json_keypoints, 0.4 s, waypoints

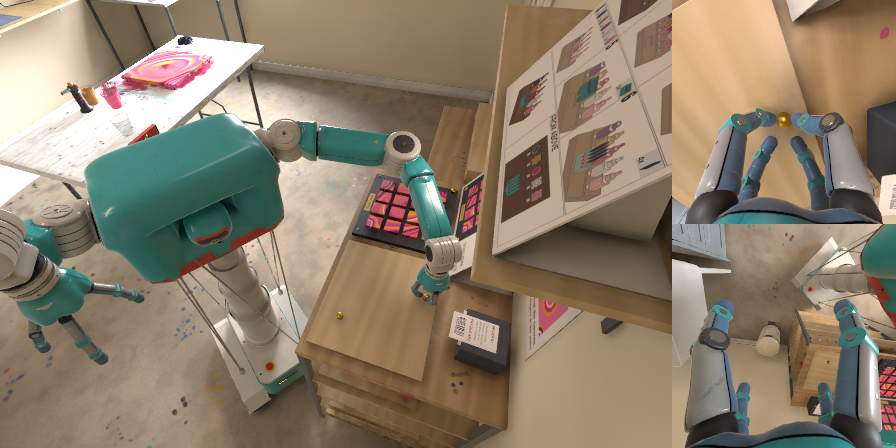R 343 -242 1268, 0 1 -100, 0 100 1, 126, tips 0 -73 123, 72 0 123, 0 72 123, -72 0 123. L 509 429 892, -1 0 -100, 50 87 0, 27, tips 0 20 123, 21 0 123, 0 -20 123, -20 0 123. Base. Camera 775 -26 1781, -55 33 -76, 56 83 -4
{"right": {"points": [343.2, -243.1, 1387.8, 342.6, -315.1, 1267.1, 342.7, -169.0, 1268.5], "thumb": [0.0, -72.6, 123.2], "index": [72.4, 0.0, 123.3], "middle": [0.0, 72.4, 123.3], "ring": [-72.4, 0.0, 123.3]}, "left": {"points": [510.1, 429.1, 1012.2, 520.8, 449.7, 892.2, 497.5, 409.3, 892.2], "thumb": [0.0, 20.3, 122.8], "index": [20.6, 0.0, 123.4], "middle": [0.0, -19.8, 122.9], "ring": [-19.9, 0.0, 122.9]}, "base": [0.0, 0.0, 0.000]}

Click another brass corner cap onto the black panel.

{"right": {"points": [343.3, -243.1, 1387.7, 342.7, -315.0, 1267.0, 342.8, -168.9, 1268.4]}, "left": {"points": [510.1, 429.6, 995.4, 520.8, 450.4, 875.3, 497.4, 409.7, 875.4], "index": [20.7, 0.0, 123.3], "middle": [0.0, -19.3, 122.6], "ring": [-20.3, 0.0, 123.1]}, "base": [0.0, 0.1, 0.000]}
